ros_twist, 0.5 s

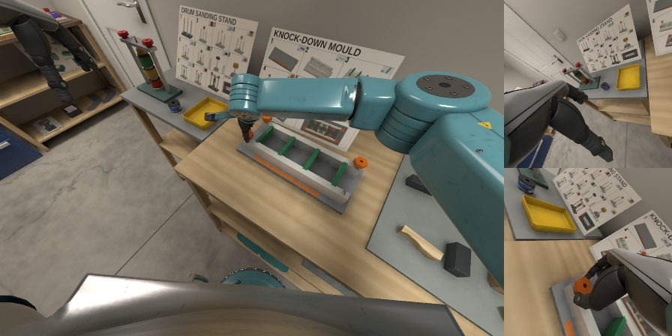R 570 48 901, 0 -2 -100, 100 -2 0, 21, tips 15 21 125, 16 70 126, 6 45 62. L 466 365 1121, 0 0 -100, -97 -25 0, 96, tips 15 12 123, 21 -106 124, 4 -106 125. Base. Camera 164 5 1291, 57 4 -82, 7 -100 0

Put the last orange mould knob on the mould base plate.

right_twist: {linear: {x: 0.000, y: -0.006, z: 0.027}, angular: {x: 0.00, y: 0.00, z: 0.00}}
right_gripper: {position: 0.029}
right_thumb: {thumb_x: 0.000, thumb_y: -0.013, thumb_z: 0.000}
right_index: {index_x: 0.000, index_y: 0.016, index_z: 0.000}
right_middle: {middle_x: 0.000, middle_y: -0.003, middle_z: 0.015}
left_twist: {linear: {x: 0.000, y: 0.000, z: 0.000}, angular: {x: 0.00, y: 0.00, z: 0.00}}
left_gripper: {position: 0.096}
left_thumb: {thumb_x: 0.000, thumb_y: 0.000, thumb_z: 0.000}
left_index: {index_x: 0.000, index_y: 0.000, index_z: 0.000}
left_middle: {middle_x: 0.000, middle_y: 0.000, middle_z: 0.000}
cmd_vel: {linear: {x: 0.000, y: 0.000}, angular: {z: 0.000}}
